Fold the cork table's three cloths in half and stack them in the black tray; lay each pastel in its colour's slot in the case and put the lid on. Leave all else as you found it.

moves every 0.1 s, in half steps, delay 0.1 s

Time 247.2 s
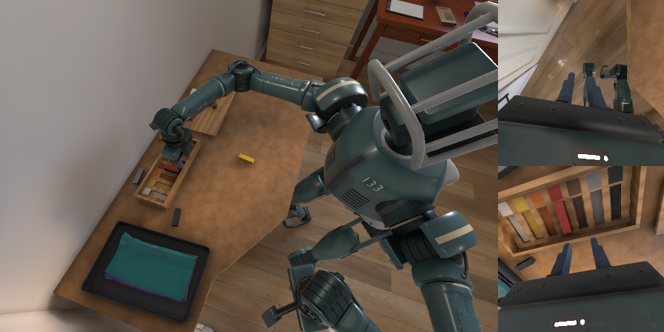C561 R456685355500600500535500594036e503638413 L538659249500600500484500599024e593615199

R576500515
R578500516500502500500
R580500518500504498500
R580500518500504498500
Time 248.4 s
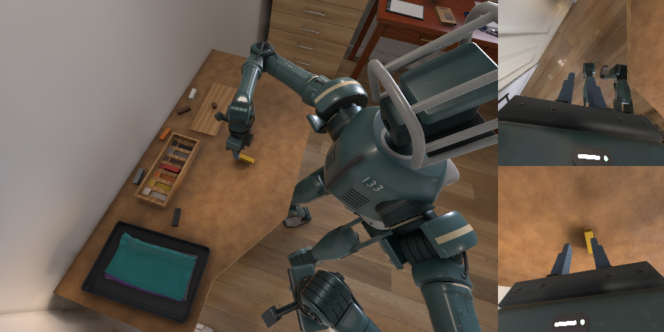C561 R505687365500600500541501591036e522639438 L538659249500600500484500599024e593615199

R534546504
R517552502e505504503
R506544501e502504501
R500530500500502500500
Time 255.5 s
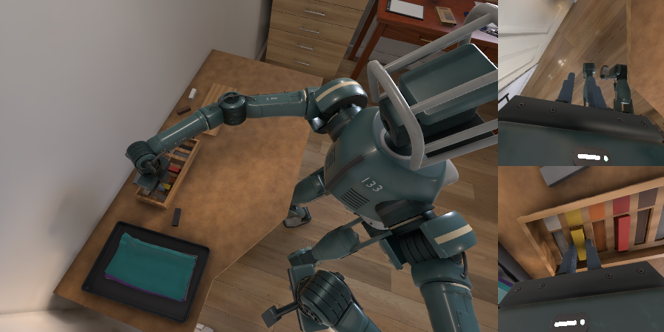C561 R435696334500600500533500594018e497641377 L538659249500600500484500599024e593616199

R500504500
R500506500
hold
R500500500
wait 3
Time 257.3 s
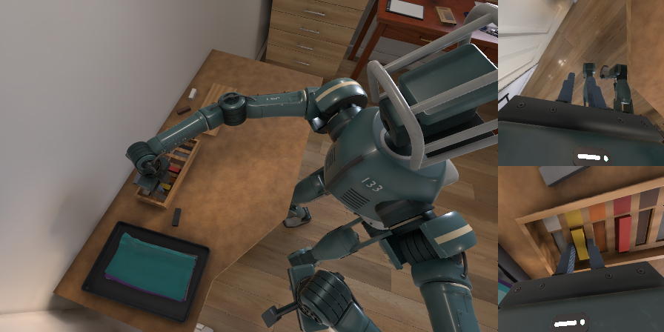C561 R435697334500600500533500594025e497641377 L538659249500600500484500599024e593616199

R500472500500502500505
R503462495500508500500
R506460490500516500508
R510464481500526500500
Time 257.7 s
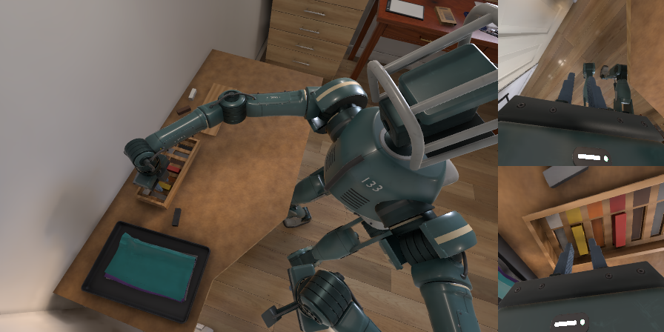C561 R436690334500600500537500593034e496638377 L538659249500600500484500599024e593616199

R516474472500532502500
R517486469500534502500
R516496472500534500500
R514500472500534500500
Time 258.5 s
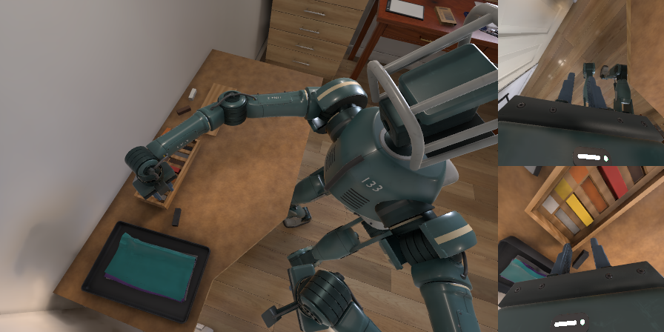C561 R442686322500600501577500563036e497636373 L538659249500600500484500599024e593616199

R514500474498534500500
R514500474498534500500
R514502474500534500500
R514502474500534500500
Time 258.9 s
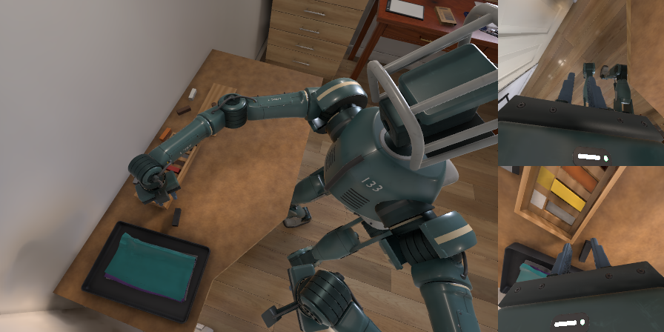C561 R445686316500600500591500541036e497637370 L538659249500600500484500599024e593616199

R512502474500534500500
R511502477500534500500
R511504477500534500500
R511514477500534500500
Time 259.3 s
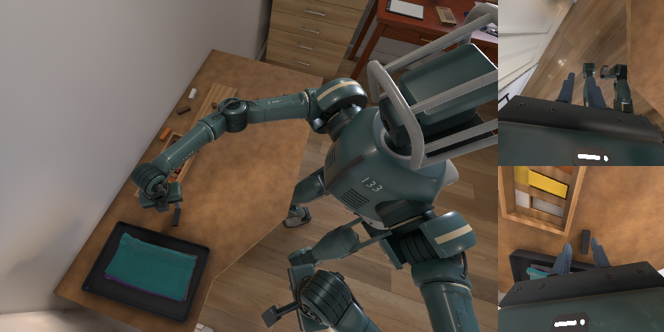C561 R448686311500600500599500516036e498637366 L538659249500600500484500599024e593616199

R511526479500532500500
R507538486500526500500
R504546493500516500500
R501544498500508502500
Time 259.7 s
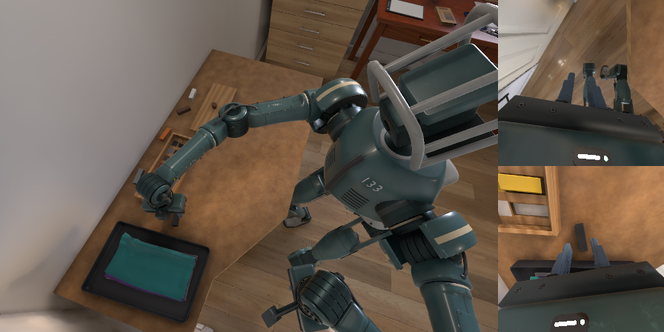C561 R450693307501600500600499494036e498641364 L538659249500600500484500599024e593616199

R500534500
R500518500
hold
hold
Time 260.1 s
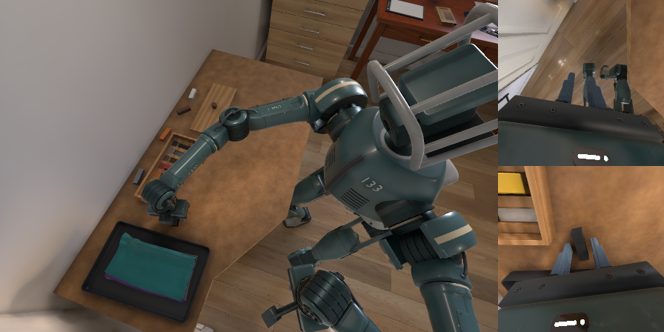C561 R450699307500600500600500492036e498643364 L538659249500600500484500599024e593616199

hold
R500500500500500498497
hold
hold
hold
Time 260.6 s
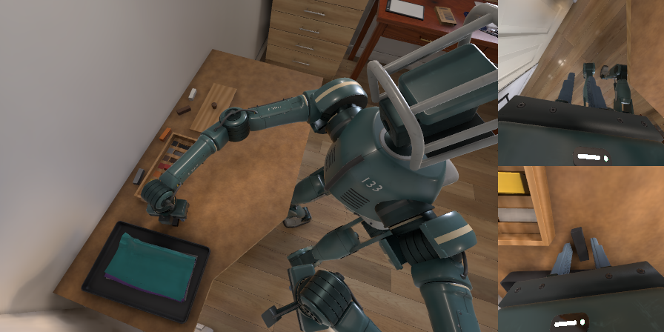C561 R450699307500600500600500492033e499643364 L538659249500600500484500599024e593616199

R500500500500500500497
hold
R500500500500500500497
hold
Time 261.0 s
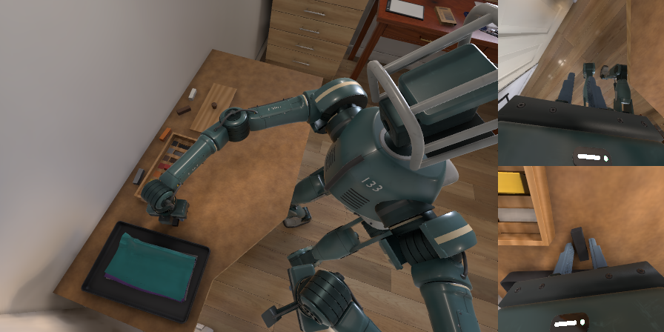C561 R450699307500600500600500492027e499643364 L538659249500600500484500599024e593616199

R500500500500500500497
hold
R500500500500500500497
hold
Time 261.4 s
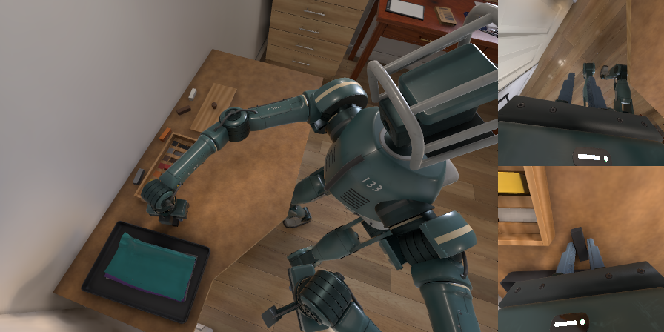C561 R450699307500600500600500492021e499643364 L538659249500600500484500599024e593616199

R500500500500500500497
hold
R500500500500500500497
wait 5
R500486500
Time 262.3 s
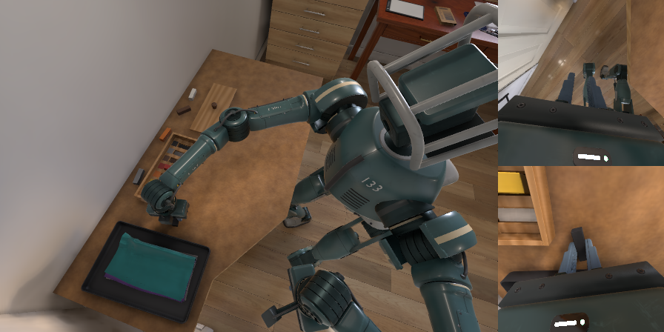C561 R450699307500600500600500492017e499643364 L538659249500600500484500599024e593616199

R500472502
R500458502500496502500
R499450504500492502500
R500448516500482500500
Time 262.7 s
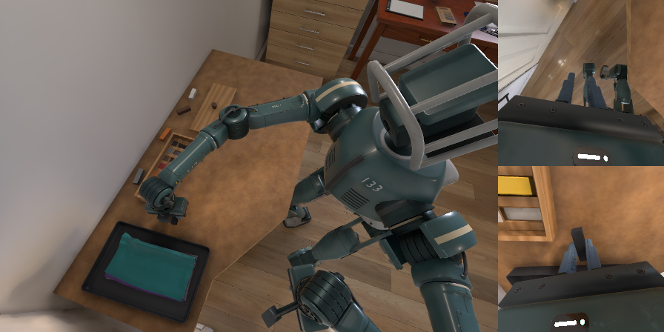C561 R450692307500600500600500494017e498639365 L538659249500600500484500599024e593616199

R499454531500474500500
R500472541500470500500
R500486543500470498500
R501494545500470498500
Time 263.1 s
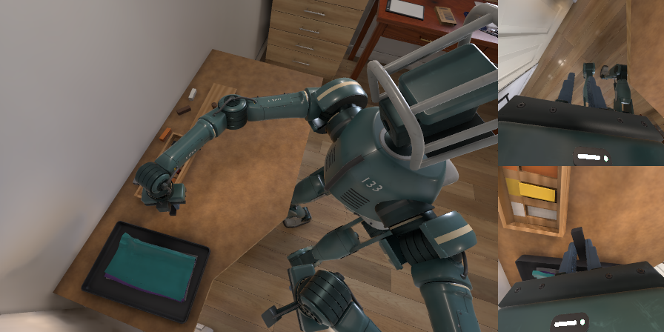C561 R450684314499600500599501513017e497636374 L538659249500600500484500599024e593616199

R501496547500468500500
R502498551500468500500
R502498553502470500500
R501498555501470498500
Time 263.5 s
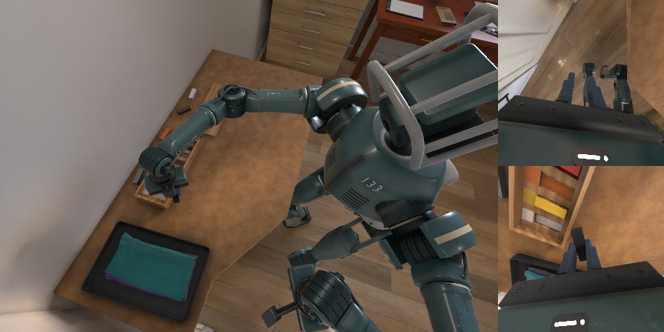C561 R450683325499600500593501537017e496637385 L538659249500600500484500599024e593616199

R501498557500470498500
R502498559500470500500
R502498559500470500500
R502500559500470500500
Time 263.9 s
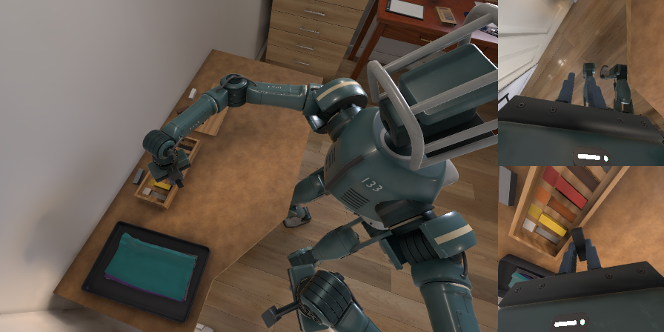C561 R450683338499600500582501557017e498637397 L538659249500600500484500599024e593616199

R502500561500468500500
R503500565501468498500
R505500571501470498500
R507500579500470500500
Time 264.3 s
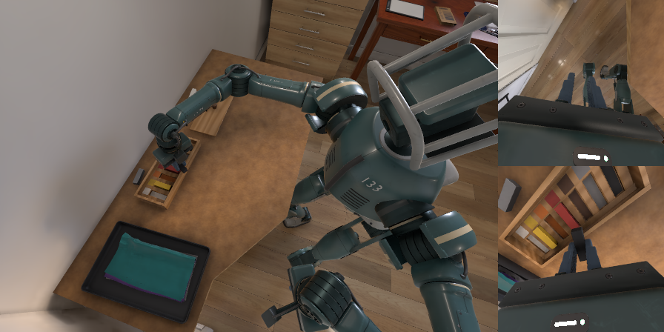C561 R451683352500600500566500575017e502637409 L538659249500600500484500599024e593616199

R508500583500470500500
R507502581500470498500
R503502573500470498500
R497504556500470500500
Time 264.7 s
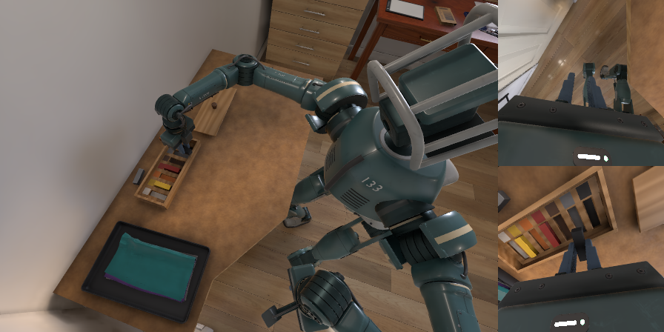C561 R452683369500600500547500588017e508637421 L538659249500600500484500599024e593616199

R490510537500474500500
R487530522502486500500
R486546510
R492544502
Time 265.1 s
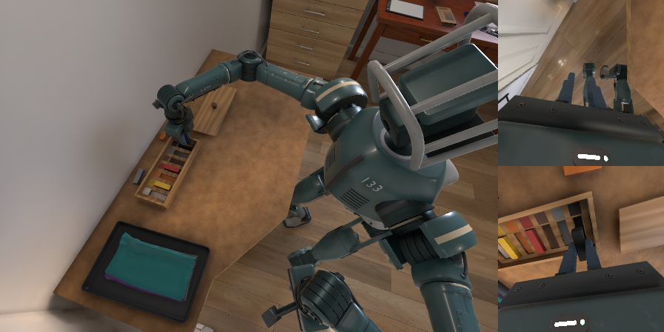C561 R450688377500600500533500594017e509639423 L538659249500600500484500599024e593616199

R498532499
R500518500
hold
hold
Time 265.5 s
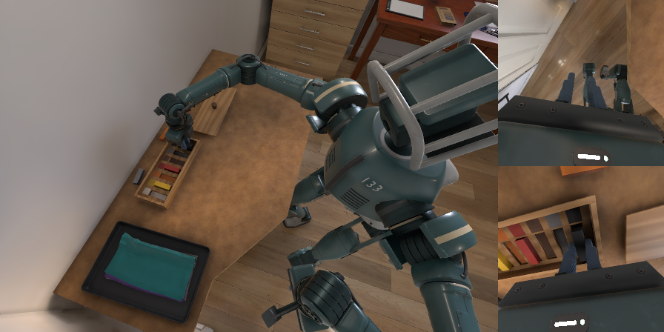C561 R450694377500600500533500594017e509641423 L538659249500600500484500599024e593616199

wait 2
R498500500498498500500
hold
R497502503
hold
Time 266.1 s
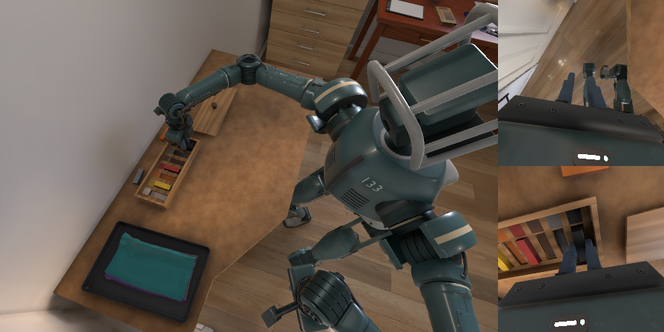C561 R449694377500600500532500595017e509641423 L538659249500600500484500599024e593616199

R500504500
R500506500
R500506500
R500504500
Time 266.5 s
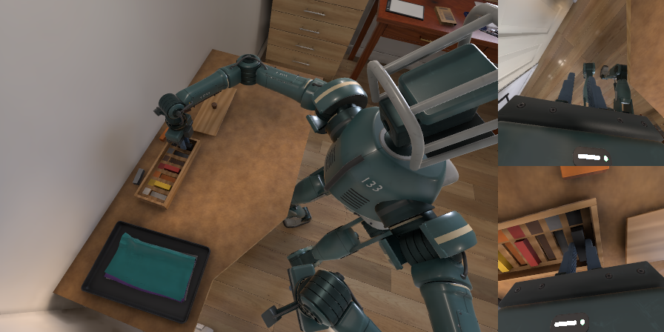C561 R449695377500600500532500595017e509641423 L538659249500600500484500599024e593616199

R500504500
R500504500
R500506500
R500506500
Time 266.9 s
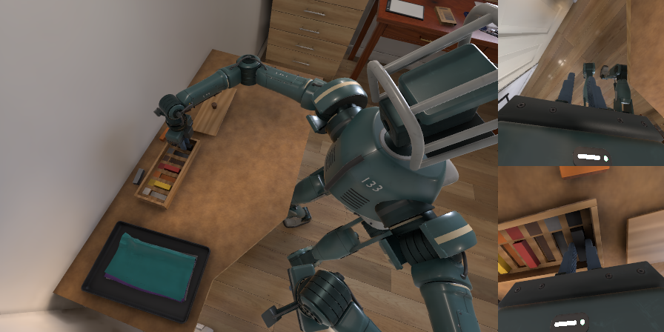C561 R449695377500600500532500595017e509642423 L538659249500600500484500599024e593616199

R500504500
R500504500
hold
R500502500
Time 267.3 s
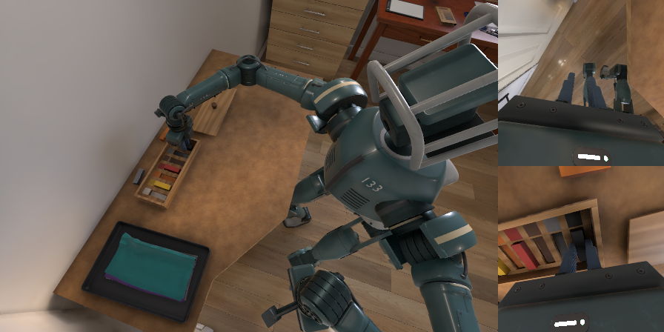C561 R449697377500600500532500595017e509642423 L538659249500600500484500599024e593616199

hold
hold
R500500500500500500506
hold
hold
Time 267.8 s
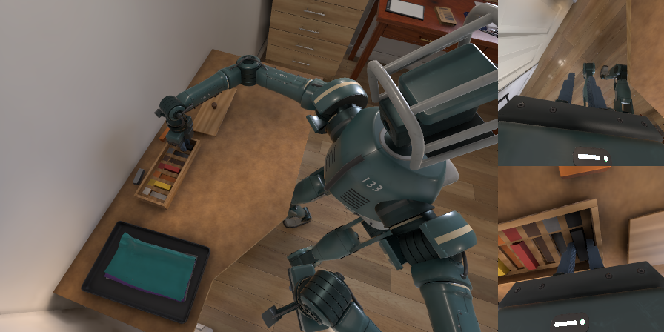C561 R449697377500600500532500595023e509642423 L538659249500600500484500599024e593616199

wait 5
R500486500
R500470500
R500462500500504498500
R500462500500508498500
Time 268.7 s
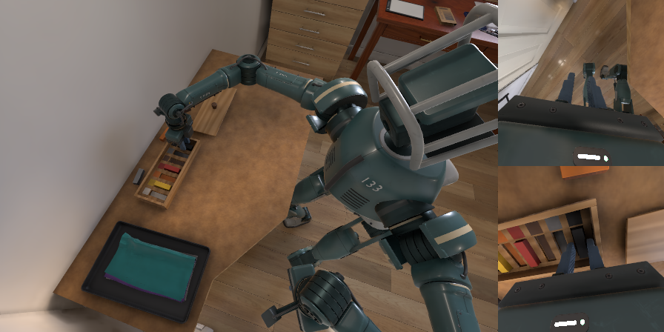C561 R449692377500600500533500594023e509640423 L538659249500600500484500599024e593616199

R501464506500518498500
R505470513499528496503
R505476521499532494500
R506482523499532494500
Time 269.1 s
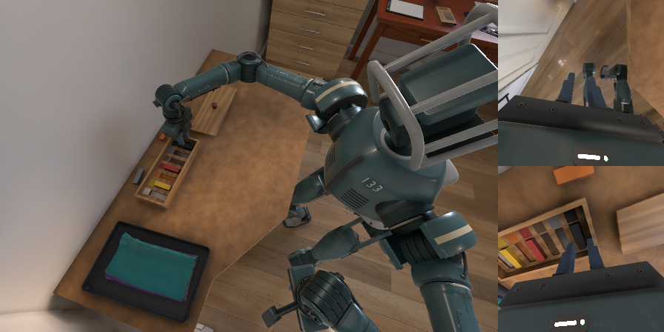C561 R450685379502600499547500588026e509638424 L538659249500600500484500599024e593616199

R506490523497532497500
R505496521495532497500
R505500519495532497500
R505500519495532497503
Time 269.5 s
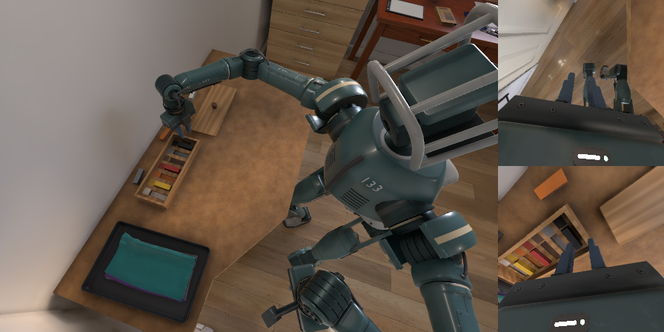C561 R451683384505600495567501574026e512638427 L538659249500600500484500599024e593616199

R504500517494532499500
R504500517494532499500
R504500517493532498500
R504500517493532498500
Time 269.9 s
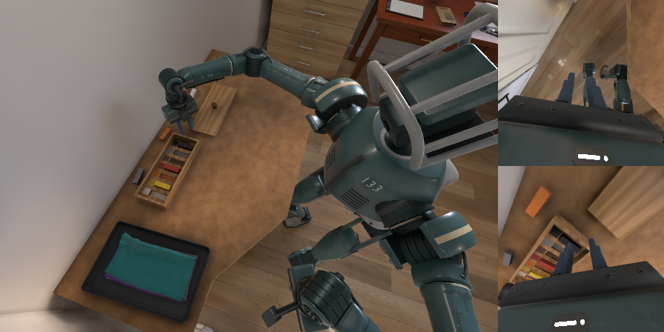C561 R452683388504599489584503555029e515638431 L538659249500600500484500599024e593616199

R504500517494532499500
R504500517494532499503
R504500517493532498500
R504500517493532498500
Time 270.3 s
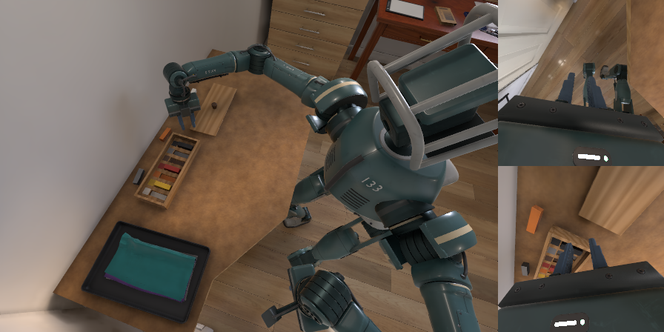C561 R453683392502599483595504532032e519638435 L538659249500600500484500599024e593616199

R504500517494532499500
R504500517494532499500
R503500520493532498500
R503500520493532498503
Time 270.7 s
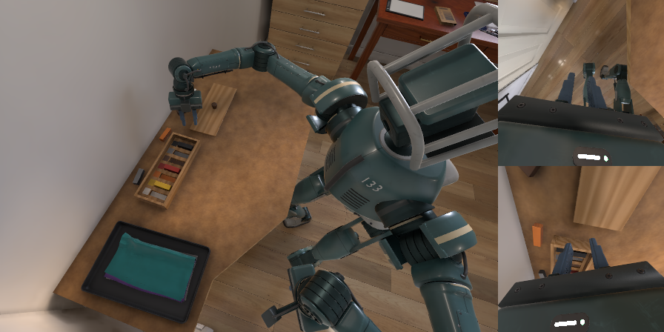C561 R454683396498598478600504508032e523638439 L538659249500600500484500599024e593616199

R503500520494532499500
R503500520494530499500
R501500522493532498500
R501500522493532498500
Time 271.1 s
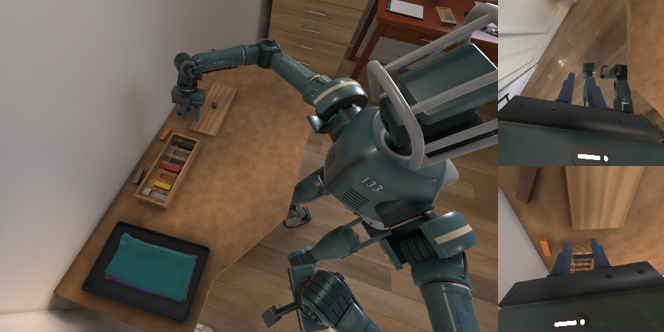C561 R454683401493596474599502483035e528638443 L538659249500600500484500599024e593616199

R501500522494532499500
R501500522494532499500
R500502527494532501500
R497502532495532503500
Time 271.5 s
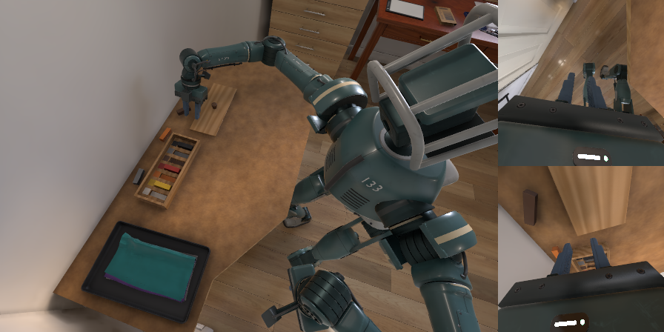C561 R454683406488595472591500459035e533637446 L538659249500600500484500599024e593616199

R492502537495532503500
R489504540495532503500
R485508541497530505500
R481510542497530505500
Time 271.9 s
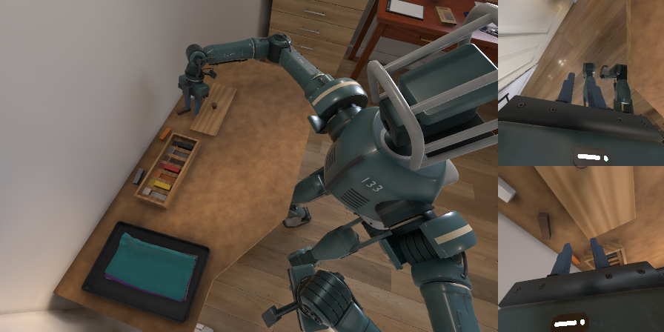C561 R452684414478593472579500438035e537636449 L538659249500600500484500599024e593616199

R479512540495532505500
R478514536495532505500
R474518529497530505500
R472524521497526503500
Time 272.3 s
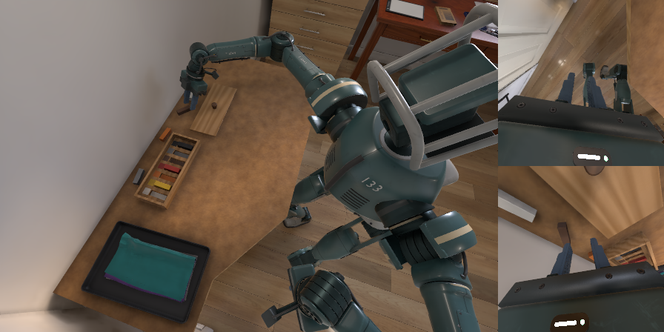C561 R448687422468592475562500421035e539637450 L538659249500600500484500599024e593616199

R476538512499514502500
R483546508
R492542502500500500500
R498532500
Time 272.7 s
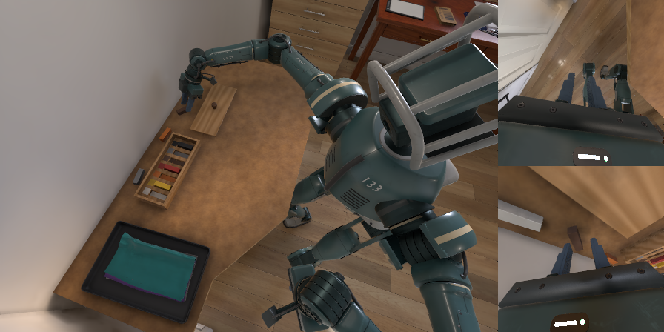C561 R443695425465591477554500416035e536639448 L538659249500600500484500599024e593616199

hold
R500504500
hold
hold
R499500502500500500497
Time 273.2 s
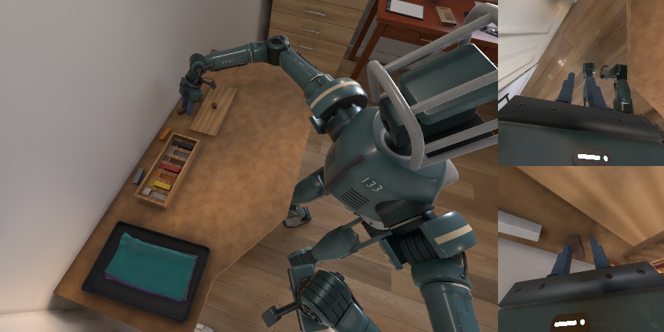C561 R443698425465591477554500416035e536639448 L538659249500600500484500599024e593616199

R497500505
R495500505500500500497
R495500505
hold
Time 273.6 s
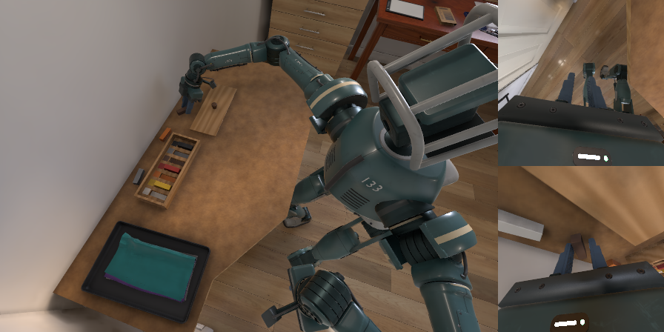C561 R442698426465591477554500416029e535639448 L538659249500600500484500599024e593616199

R500500502
R500500502500500500497
hold
R500500500500500500497
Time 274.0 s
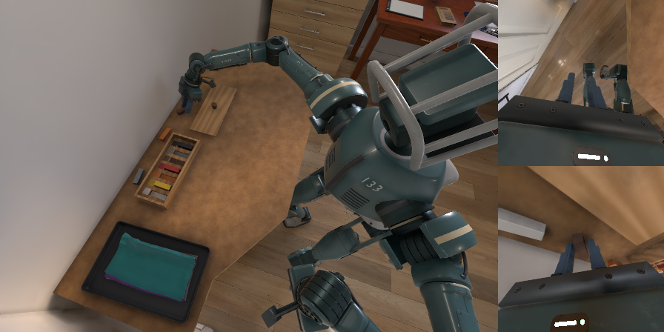C561 R442698427465591477554500416026e535639448 L538659249500600500484500599024e593616199

hold
R500500500500500500497
R500500500
R500500500500500500497
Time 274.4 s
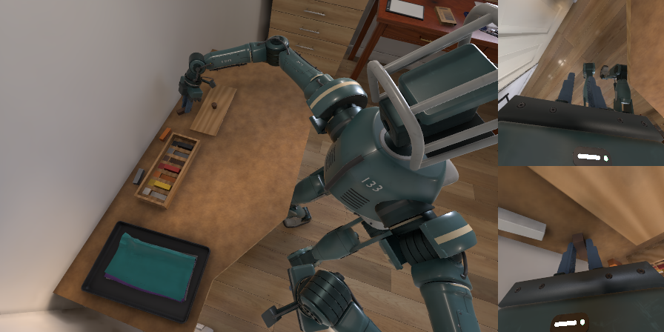C561 R442698427465591477554500416020e535639448 L538659249500600500484500599024e593616199

hold
R500500500500500500497
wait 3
R502486500
R504472499
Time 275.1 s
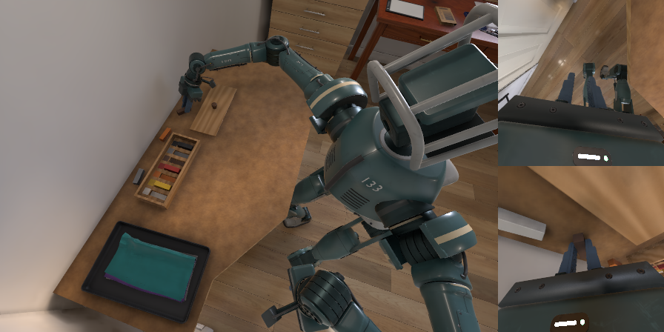C561 R442698427465591477554500416017e536639448 L538659249500600500484500599024e593616199

R505462497500504500500
R509460494500508500500
R512464483500516500500
R513470468500526500500
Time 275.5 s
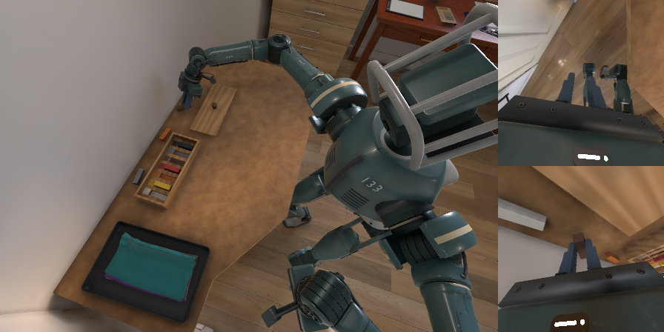C561 R444690425464591479550500413017e538637449 L538659249500600500484500599024e593616199

R514476449500530500500
R515480435500530500500
R513484425500530500500
R510486421500530500500e474500488
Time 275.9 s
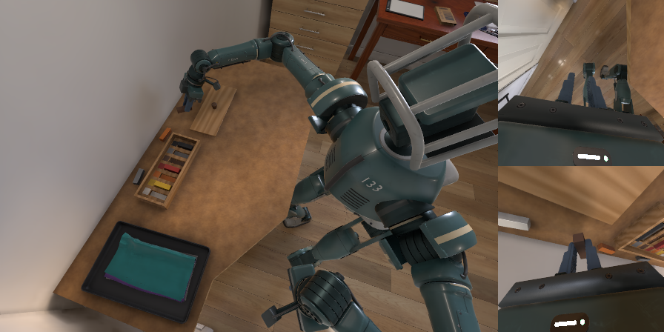C561 R447685413460591488530500405017e537637449 L538659249500600500484500599024e593616199

R506492424500530500500e465502482
R503496429498530500500e461504476
R502498430498526500500e458506473
R502498430500524500500
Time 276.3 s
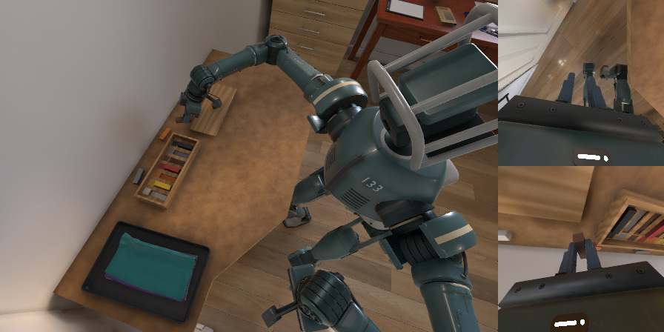C561 R448683397458591497508500400017e529638444 L538659249500600500484500599024e593616199

R499498428500522500500
R497500427500522500500
R495500427500522500500
R495500429500522500500
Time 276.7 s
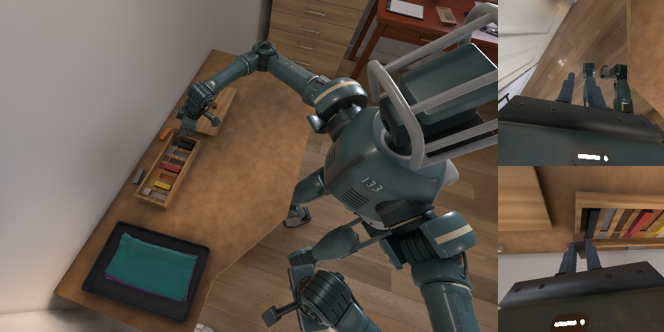C561 R448683381458591504491500400017e518640434 L538659249500600500484500599024e593616199

R494498433500522500500
R491498438500522500500
R491500445500522500500
R489506453500520500500
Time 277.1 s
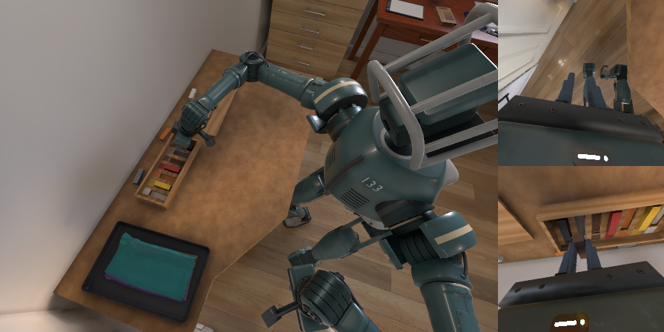C561 R446683367460591511474500403017e508641422 L538659249500600500484500599024e593616199

R490524465500512500500
R495542479
R498542490e499508496
R500530498
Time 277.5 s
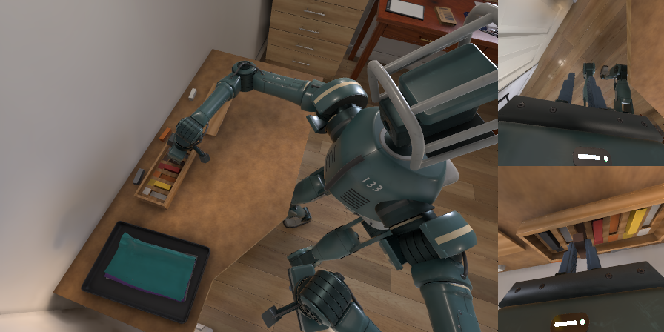C561 R445689360461591514467500406017e505643416 L538659249500600500484500599024e593616199

R500514500
hold
R500500500
hold
